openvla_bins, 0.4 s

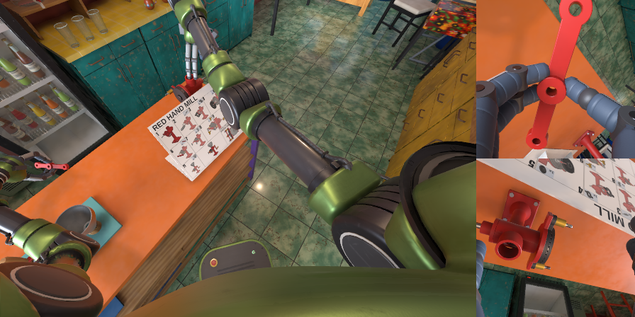R -156 -360 709, -6 59 80, -12 80 -59, 126, tips 0 -75 146, 12 74 147, -12 74 147. L -747 28 730, 7 -6 100, -15 -99 -5, 13, tips 0 14 143, 12 -13 145, -12 -18 146. Base. Camera 782, 0 -50 -87

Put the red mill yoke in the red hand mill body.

128 128 128 128 128 128 255 128 128 128 128 128 128 128 128 128 182 61 150 158 145 163 0 128 128 128 128 128 128 128 128 128 128 128 128
